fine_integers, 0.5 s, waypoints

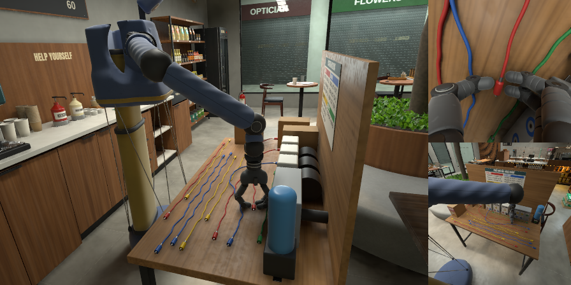R 643 -794 2, -1 -7 -100, 100 6 -2, 18, tips 0 -21 158, 15 19 159, -15 20 160. Base. Camera 543 -1743 637, -5 94 -34, 100 4 -5
64292,-79401,184,21255,22646,-889,1845,0,-2140,15831,1517,1897,15851,-1517,2012,16000,0,0,0

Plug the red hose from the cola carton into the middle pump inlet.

64174,-79377,-65,21241,22671,-946,669,0,-1636,15830,1517,1334,15974,-1517,1325,16007,1,67,5
